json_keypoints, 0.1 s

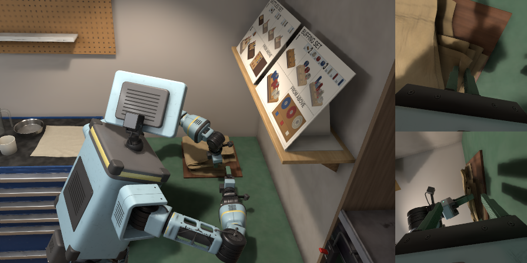R 580 -21 93, 45 89 -7, -3 -6 -100, 90. L 595 123 58, 19 23 -96, -24 -93 -27, 14. Base. Camera -190 -1099 1241, 40 73 -56, 89 -45 4
{"right": {"points": [526.1, -128.1, 101.6, 581.5, -17.5, 147.7, 577.8, -24.5, 38.2]}, "left": {"points": [572.6, 95.6, 172.9, 591.2, 107.0, 53.6, 599.5, 138.8, 62.9]}, "base": [0.0, 0.0, 0.000]}

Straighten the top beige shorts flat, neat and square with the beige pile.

{"right": {"points": [526.4, -128.0, 101.4, 581.7, -17.5, 147.6, 578.1, -24.3, 38.2]}, "left": {"points": [572.6, 95.8, 172.8, 591.2, 107.2, 53.6, 599.4, 138.9, 62.8]}, "base": [0.0, -0.1, 0.000]}
